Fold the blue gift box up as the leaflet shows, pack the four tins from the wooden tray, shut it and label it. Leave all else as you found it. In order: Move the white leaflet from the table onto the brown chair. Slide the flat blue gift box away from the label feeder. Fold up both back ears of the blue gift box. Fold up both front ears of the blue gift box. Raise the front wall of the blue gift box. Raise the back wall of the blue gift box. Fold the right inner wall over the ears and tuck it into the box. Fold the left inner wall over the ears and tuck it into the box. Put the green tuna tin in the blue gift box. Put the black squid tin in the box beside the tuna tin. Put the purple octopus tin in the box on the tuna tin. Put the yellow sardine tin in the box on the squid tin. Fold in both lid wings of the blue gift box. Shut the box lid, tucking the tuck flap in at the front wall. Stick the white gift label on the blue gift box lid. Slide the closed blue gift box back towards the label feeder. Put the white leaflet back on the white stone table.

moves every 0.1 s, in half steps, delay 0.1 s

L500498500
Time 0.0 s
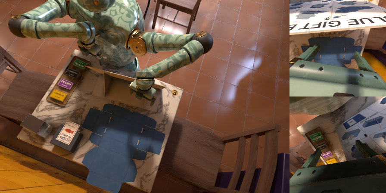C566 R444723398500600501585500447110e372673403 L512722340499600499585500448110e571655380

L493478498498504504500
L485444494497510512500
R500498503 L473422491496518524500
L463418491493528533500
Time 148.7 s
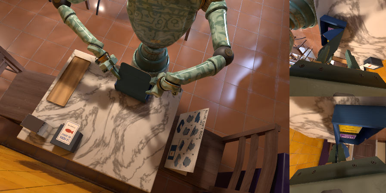C566 R482744382561560449538534586004e403685460 L519719356472592528458514410052e596669376

L445500533494506466500
L445500533494504466504
L446498535494504466500
L446498535494504469500
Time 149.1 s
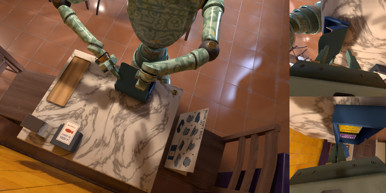C566 R482744382561560449538534586004e403685460 L506719364500597524460522411056e573662379

L445498533497502480500
L449500532498502491500
L476504534
L505510539498500501503
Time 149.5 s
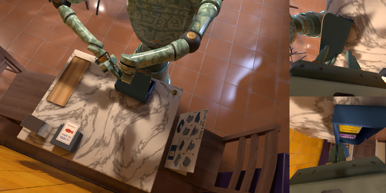C566 R482744382561560449538534586004e403685460 L497719370510597522461525411056e559661385

L519518538
L518528537e532506485
L515536529
L509544521502500499500
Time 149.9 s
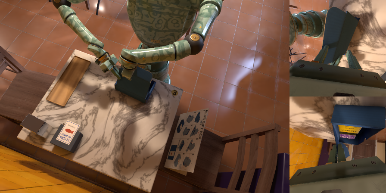C566 R482744382561560449537535586004e403685460 L500724378509597522461524411059e565662382

L504544512
L501540504
L498536497
L497532492498500501493
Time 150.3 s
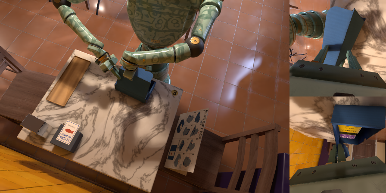C566 R482744382561560449537535586004e403685460 L501731380510597523461525412059e565667382

L497526492
L497520492498498501490
L499512498
L502506503
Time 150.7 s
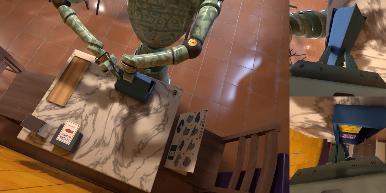C566 R482744382561560449538535586004e403685460 L500735379510597523461525411043e564670383

hold
hold
hold
R496500505502502499510
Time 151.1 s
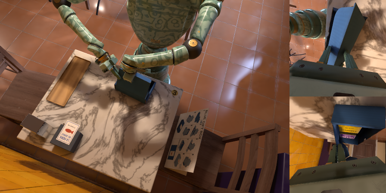C566 R482744382561560449538535586004e403685460 L500735379510597522461524411043e565670382

R493502511502502499520
R485502517500500500500
R481502518500500500511
R473502518
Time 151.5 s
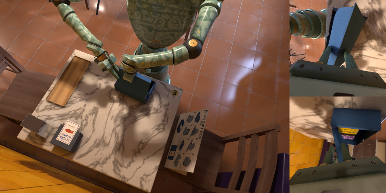C566 R478745385561560449539534586035e402683463 L500735379510597522461524411043e565670382

R468500517500500500505 L501502502498500501500
R458500520 L502506503492504503500
R450498524 L505510506488506507500
R443496531498500504500 L506512508483506508500
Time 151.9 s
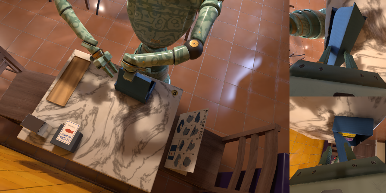C566 R470745389561560448539534586040e400676469 L501736380508598517458519411043e567670382

R437494533496502508497 L506514508482504509500
R424492523491506515500 L510518513474504512500
R414494503486510521500 L513524517468502515500
R423498463484512522500 L514528522465500517500
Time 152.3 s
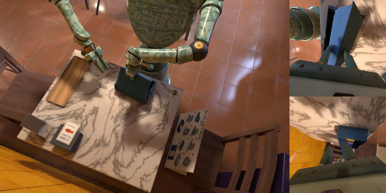C566 R452743393550563441538545580037e399668478 L502740384498600496455496411043e573670379

R441502427484510522497 L513530520465498517500
R454502404484510522500 L513532517465500517500
R458502401486512524500 L511532514468500517500
R460502402484514525500 L510534513468500517500
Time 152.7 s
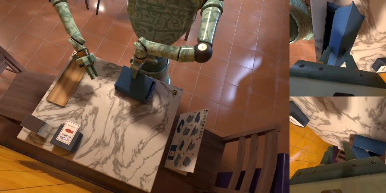C566 R443744374536563431535560572034e399674472 L504746388485595471458468415043e577671378

R458502401483514523497 L510536513467498516500
R459502398483514523500 L509536511467498516500
R460502397483512523500 L506534511469500516505
R459502398484514525500 L507524512491500505500
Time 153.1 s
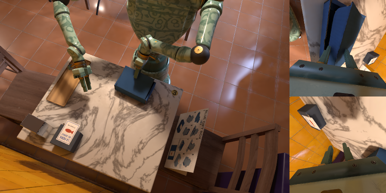C566 R436745355521559422530572562031e403685461 L506753390476584452462446425047e576678380

R460500399484514525500 L511514517518500491517
R462502403483512523500 L510510520532500483500
R464502409484512522497 L511514524534500481511
R474500427491510515500 L511518524537500482500
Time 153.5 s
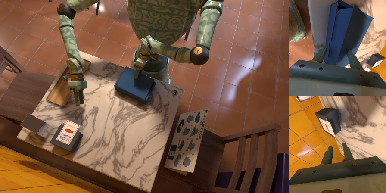C566 R427746333504551414521584551028e411696449 L508756394486594470458466416076e576678380

R481498444495504506500 L509516518535500483504
R491500469 L505518514532500485500
R497500490 L502522509529500488500
L501518504517500492500
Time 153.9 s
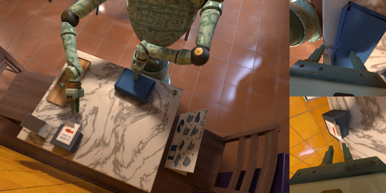C566 R425746327502550413520585549028e414696443 L509760396495600491456490411080e577680380

R500498500 L501514502
L501508502502500499500
L501502502
L503474500
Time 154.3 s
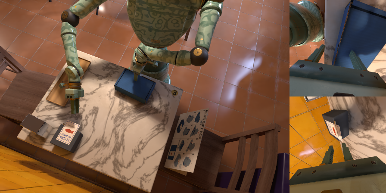C566 R425746327502550413520585549028e414696443 L509761396496600492456491411081e576681381

L503444500
L500450500
R501498502
L500496500
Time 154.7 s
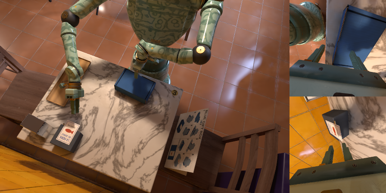C566 R425746327502550413520585549028e414696443 L509753396496600493456492411080e577675379

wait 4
R501498502
hold
hold
hold
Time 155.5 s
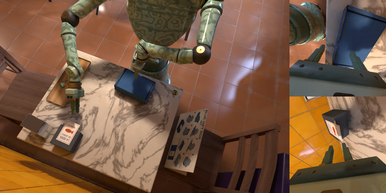C566 R425746327502550413520585549028e414696443 L509753396496600493456492411080e577675379

R495520491491500505500
R491542482481500508500
R486550473479500509500
R483544465479500509500
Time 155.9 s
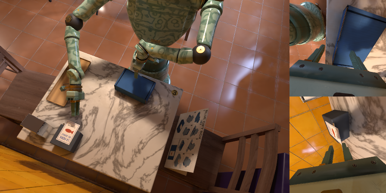C566 R423753322501539408515591539028e420705441 L509753396496600493456492411080e577675379

R482530461
R486518463497502502472 L501500502
R490498475498502501500
R495492491
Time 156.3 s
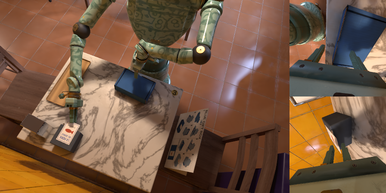C566 R420755315500534406514593534000e428707433 L509753397496600493456492411080e577675379

R497494500
R497502502
R500496503
R498490504
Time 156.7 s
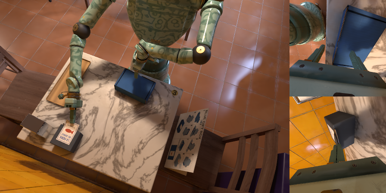C566 R420754315500535406514593534000e427707433 L509753396496600493456492411080e577675379

R502472509
R505456516500500500500
R519448538497496500500
R535450561496494501500
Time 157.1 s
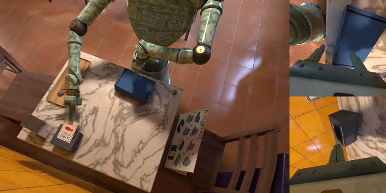C566 R422747319500534406514593534000e421705440 L509753396496600493456492411080e577675379

R553460578494492502500
R565474584492492503500
R573490585491492502500
R577500582491492502500
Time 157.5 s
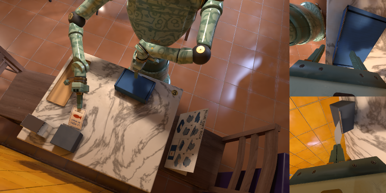C566 R437741339506530405510595530000e419711458 L509753396496600493456492411080e577675379

R577504582491492502500
R577502582491492502500
R578504584491492502500
R579504583492492503500
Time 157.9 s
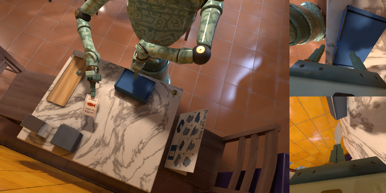C566 R453742356511525404507596525000e424719475 L509753396496600493456492411080e577675379

R579506583492492503500
R579506583491492502500
R579506583491492502500
R577504580491492502500
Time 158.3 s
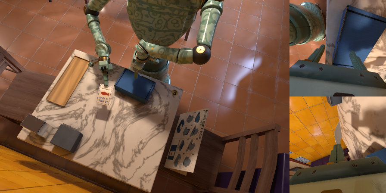C566 R469743374516519403504598520000e435725493 L509753397496600493456492411080e577675379

R567504570494494502500
R553504555494494502500
R530502532
R511500511
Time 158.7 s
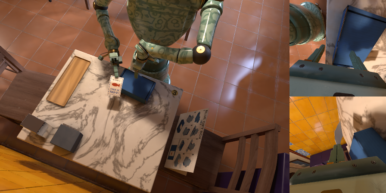C566 R478743383519516403502599517000e446726505 L509753397496600493456492411080e577675379

hold
hold
hold
hold
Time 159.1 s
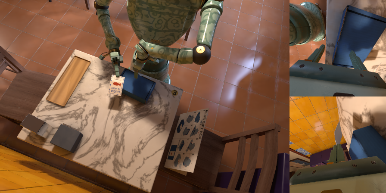C566 R479743383519516403503599517000e446726505 L509753396496600493456492411080e577675379

B499503496
B497510483
B494521465
B492532450
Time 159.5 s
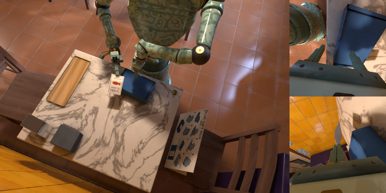C566 R478743388512516402504598517000e451726510 L509753399496600493450492414080e576675378

B490538440
B490541435
B491539437
B492534446
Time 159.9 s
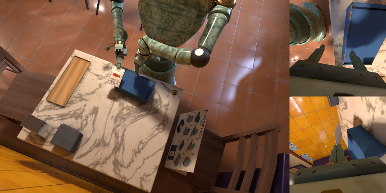C566 R480743401496516401506599516000e475726526 L512753406494600494436492423080e574675374

B493525460
B496514478
hold
hold
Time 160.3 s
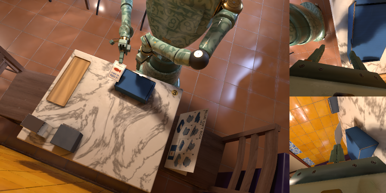C566 R481743406488516402508599515000e487726532 L514753409494600494431491429080e573675372

hold
hold
hold
hold
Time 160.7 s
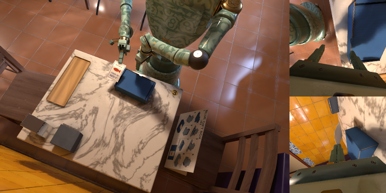C566 R481743406489516402508599515000e486726531 L514753409494600494431492428080e573675372

hold
R534506479 L499496488500486500496
R567514456 L496490475502470499492
R583516443 L493488468503464500500
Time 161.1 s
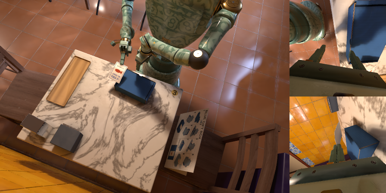C566 R487745401488516402508599515000e491729527 L513752407495600494439492422072e573674371

R582516446 L493490468503464500495
R571512455500498500500 L492490471500464500500
R556512464 L494490472500464500496
R531520481 L494490469503464500500
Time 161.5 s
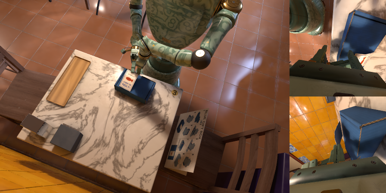C566 R502748391489516402507599515000e503735517 L513750399497600494464493407064e574671370

R518530497 L490486470503462500495
R516536508 L480480468501460502500
R509528511 L485484471503462500496
R503522510 L494488472503462500500
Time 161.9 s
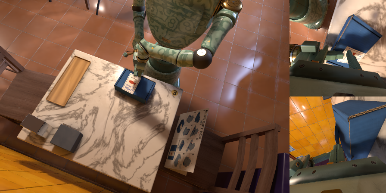C566 R505754392490516402508599515000e509735517 L510748393498600495487494401055e575669370

R501516507 L494490469501462502496
R499508506 L494490469500464500500
L494490472502464499496
L492490471503464500500
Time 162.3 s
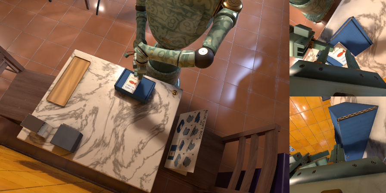C566 R505756392489516402508599515000e512735517 L509745386499600496518496402047e575667369

L492490471503464500495
L492490471503464500500
L491490472500464500496
L488492471500466500500
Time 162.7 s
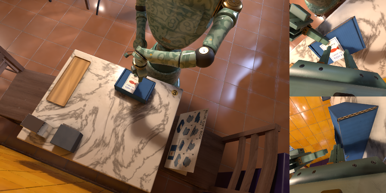C566 R505756392489516402508599515000e512735517 L507744380499600497540497409038e575665369

L486494473502466499496
L482494473503464500500
L479496476501464502496
L477498480501464502500
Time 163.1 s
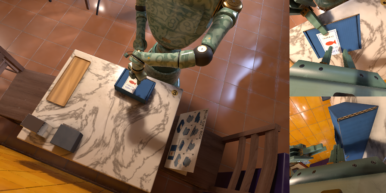C566 R505756392489516402508599515000e512735518 L504742374500600498563499422030e573665371

L475502484502464499496
L472504486502464499500
L470506491502464499495
L469508493501464502500
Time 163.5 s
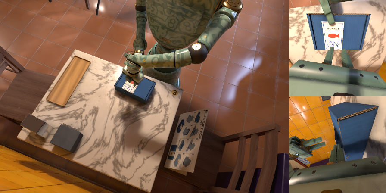C566 R505756392489516402508599515000e512735517 L497743371501600500583499445021e567667375

L470508498501468502500
L482506499500480500500
hold
hold
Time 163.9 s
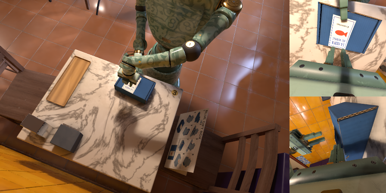C566 R505756392489516402508599515000e512735517 L494745371500600500590500455021e563669379

hold
L500498500
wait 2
R497500500 L498498501
hold
